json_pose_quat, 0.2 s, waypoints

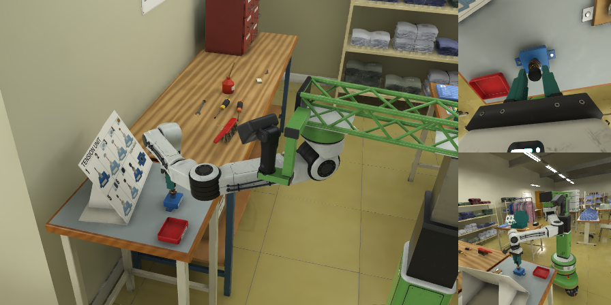R 873 0 99, 0 1 -100, 8 -100 -1, 31. Base. Camera 154 1249 1171, 30 -78 -54, -93 -38 3
{"arm": {"position": [0.873, 0.000, 0.099], "rotation": [0.003, -0.999, -0.040, 0.000], "gripper": 0.031}, "base": [0.000, 0.000, 0.000]}

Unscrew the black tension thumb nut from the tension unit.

{"arm": {"rotation": [0.002, -0.999, -0.039, 0.000], "gripper": 0.013}}
